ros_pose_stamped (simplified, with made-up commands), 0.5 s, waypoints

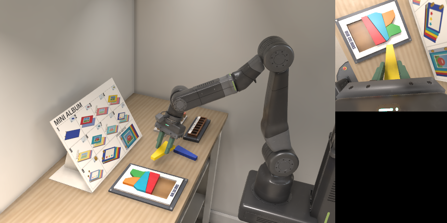R 501 137 89, 19 22 -96, 94 -31 11, 35. Base. Camera 111 1247 906, 28 -83 -48, -94 -35 5
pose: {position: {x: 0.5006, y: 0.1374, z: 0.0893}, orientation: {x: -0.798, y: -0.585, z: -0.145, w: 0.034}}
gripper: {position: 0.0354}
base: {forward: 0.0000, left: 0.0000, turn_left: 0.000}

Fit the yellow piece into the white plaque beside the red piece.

pose: {position: {x: 0.4524, y: 0.2440, z: 0.0815}, orientation: {x: -0.749, y: -0.646, z: -0.119, w: 0.088}}
gripper: {position: 0.0257}
base: {forward: 0.0000, left: 0.0001, turn_left: 0.000}
